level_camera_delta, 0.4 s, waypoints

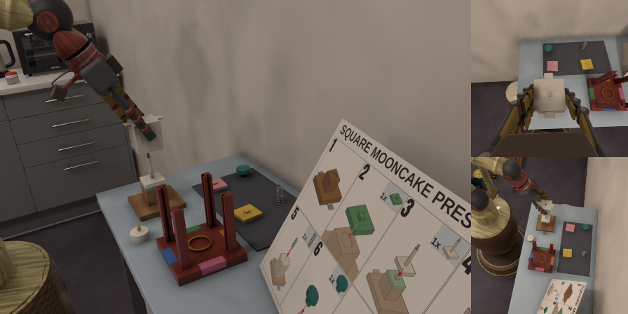R -224 289 843, 43 87 23, 47 1 -88, 57. Camera 486, -3 41 91, 100 7 0

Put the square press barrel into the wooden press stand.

R498581499500500500494
